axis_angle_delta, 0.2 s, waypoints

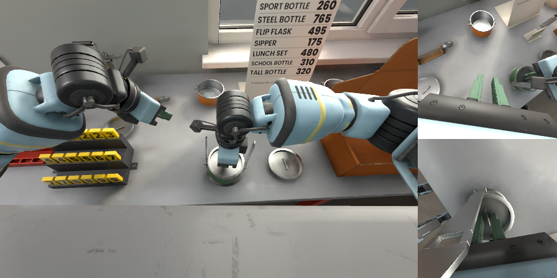R 392 -49 63, 0 0 -100, 99 -11 0, 18. L 469 120 185, 41 -33 -85, -63 -77 0, 20. Base. Camera 167 0 534, 54 0 -84, 0 -100 0

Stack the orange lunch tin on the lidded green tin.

right position: 0.1 0.1 7.4; rotation: 0.94 0.25 -0.24 0.1
left position: 0.0 0.0 0.0
